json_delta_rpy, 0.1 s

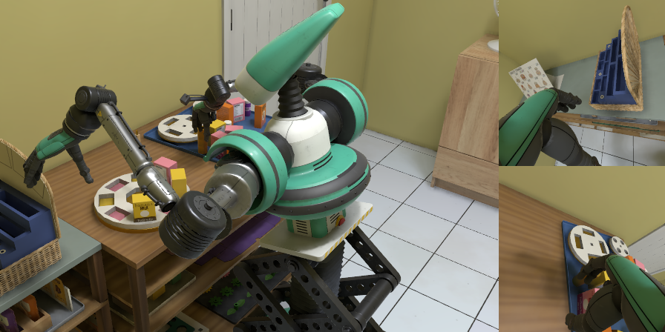R 511 -140 892, 0 1 -100, 89 -45 0, 56, tips 15 11 124, 24 82 125, 6 83 125, -10 40 66, -21 39 60. L 360 490 1088, -1 0 -100, -81 -59 1, 96, tips 15 12 123, 21 -106 124, 4 -106 125, -13 -107 122, -28 -104 102. Base. Camera -585 1079 1753, 51 -69 -52, -80 -60 2

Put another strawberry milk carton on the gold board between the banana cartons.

{"right": {"position": {"x": -0.8, "y": -20.2, "z": -0.2}, "rotation": {"roll": -0.1, "pitch": 0.0, "yaw": -3.7}}}
